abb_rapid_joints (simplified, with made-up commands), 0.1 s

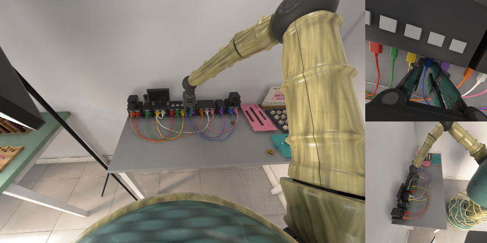R joints 125 11 29 95 -46 -44 45, 794 -77 65, 3 0 -100, 0 -100 0, 19. Torso joints 594. Base. Camera 131 -4 645, 71 -3 -71, -5 -100 0
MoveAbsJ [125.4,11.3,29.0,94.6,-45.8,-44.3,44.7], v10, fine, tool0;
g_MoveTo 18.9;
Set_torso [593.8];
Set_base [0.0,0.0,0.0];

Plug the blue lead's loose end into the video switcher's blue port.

MoveAbsJ [125.4,11.2,29.1,94.6,-45.8,-44.3,44.7], v10, fine, tool0;
g_MoveTo 29.0;
Set_base [-0.1,0.0,0.0];
